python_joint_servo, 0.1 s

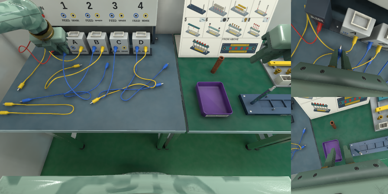R joints 135 74 -121 124 -122 88 -156, 466 -344 211, 34 0 -94, 0 -100 0, 26. L joints 98 49 -101 77 99 -72 59, 636 359 93, 33 4 -94, 11 -99 0, 12. Torso joints 287. Base. Head 0 59. Camera 155 0 506, 51 0 -86, 0 -100 0
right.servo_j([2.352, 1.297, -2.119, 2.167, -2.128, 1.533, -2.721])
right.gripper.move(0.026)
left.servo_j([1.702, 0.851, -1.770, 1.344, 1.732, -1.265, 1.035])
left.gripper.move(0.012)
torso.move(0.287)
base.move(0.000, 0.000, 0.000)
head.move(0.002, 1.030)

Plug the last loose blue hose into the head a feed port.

left.servo_j([1.611, 0.760, -1.726, 1.144, 1.755, -1.180, 0.784])
left.gripper.move(0.000)
